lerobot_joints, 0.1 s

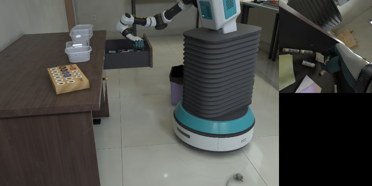R joints 26 55 102 109 -106 -98, 411 -328 627, 5 28 -96, -48 85 22, 12, tips 15 28 124, 15 66 125, 7 44 74, -10 40 66, -21 39 60. Torso joints 108. Base. Camera 1290 1174 1141, -45 -78 -42, -86 51 -3
{"j1.pos": 25.9, "j2.pos": 54.8, "j3.pos": 101.5, "j4.pos": 109.0, "j5.pos": -105.7, "j6.pos": -98.0, "grip.pos": 12, "thumb_x.pos": 15.1, "thumb_y.pos": 27.8, "thumb_z.pos": 124.2, "index_x.pos": 15.2, "index_y.pos": 65.8, "index_z.pos": 124.9, "middle_x.pos": 6.5, "middle_y.pos": 43.5, "middle_z.pos": 74.1, "ring_x.pos": -9.9, "ring_y.pos": 39.8, "ring_z.pos": 66.2, "little_x.pos": -21.3, "little_y.pos": 39.1, "little_z.pos": 59.8, "t1.pos": 108.1, "forward.pos": 0.0, "left.pos": 0.0, "turn_left.pos": 0.0}

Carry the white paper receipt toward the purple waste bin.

{"j1.pos": 22.8, "j2.pos": 55.4, "j3.pos": 103.2, "j4.pos": 108.5, "j5.pos": -103.4, "j6.pos": -99.3, "grip.pos": 13, "thumb_x.pos": 15.2, "thumb_y.pos": 27.6, "thumb_z.pos": 124.7, "index_x.pos": 15.0, "index_y.pos": 66.1, "index_z.pos": 124.9, "middle_x.pos": 6.4, "middle_y.pos": 43.6, "middle_z.pos": 74.1, "ring_x.pos": -9.9, "ring_y.pos": 40.0, "ring_z.pos": 66.5, "little_x.pos": -21.0, "little_y.pos": 39.4, "little_z.pos": 59.7, "t1.pos": 108.1, "forward.pos": 0.0, "left.pos": 0.0, "turn_left.pos": 0.0}
